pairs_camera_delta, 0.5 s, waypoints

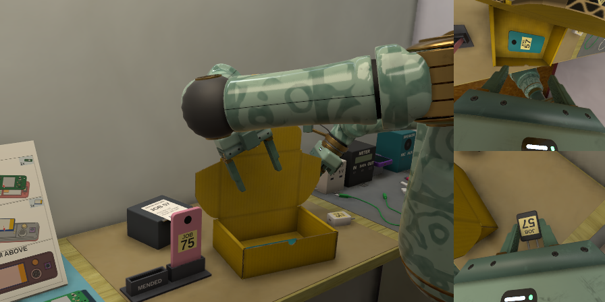R 207 92 1380, -57 79 23, -4 -31 95, 39. L 68 52 1090, 37 87 33, 85 -46 25, 82. Base. Camera 577, 4 -95 -30

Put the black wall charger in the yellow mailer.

R: position x=+87 y=-22 z=-76 rotation rx=+0.2 ry=-6.8 rz=-2.4 grip=-13 | L: position x=-21 y=-17 z=-8 rotation rx=+7.2 ry=+18.3 rz=+9.4 | base forward=+0 left=+0 turn_left=+0.0
